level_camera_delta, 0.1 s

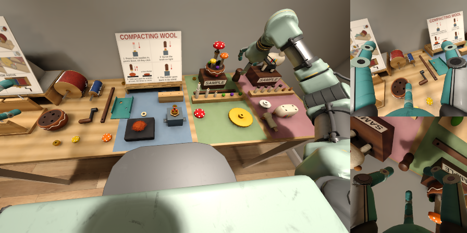R 375 347 578, 13 86 49, -99 14 3, 73, tips 0 -45 146, 38 22 147, -38 22 146. L -509 226 244, 16 20 97, 93 -35 -8, 142, tips 0 82 147, 71 -41 147, -71 -41 147. Base. Head -5 55. Camera 497, 0 82 57, 100 0 0

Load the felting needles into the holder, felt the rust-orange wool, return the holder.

R520525540504480485501t500499500i501501500m500500500 L500500500 B500500500
